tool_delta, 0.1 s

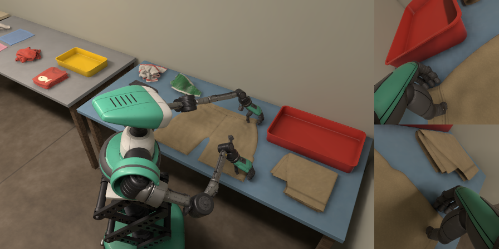R 262 1281 976, -1 100 0, 98 1 -19, 43, tips 14 17 124, 21 75 125, 4 75 125, -12 75 122, -28 76 109. L 382 1280 1373, 0 100 2, -97 -1 26, 43, tips 15 -17 124, 21 -75 125, 4 -75 125, -12 -75 122, -28 -76 109. Base. Camera 1296, -2 68 73, 100 3 0

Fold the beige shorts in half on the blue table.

R500497503499499500492t500503500i500495500m500495500r500495500l500494500 L499502504501500500492t500496500i500505500m500505500r500505500l500505500 B500500500
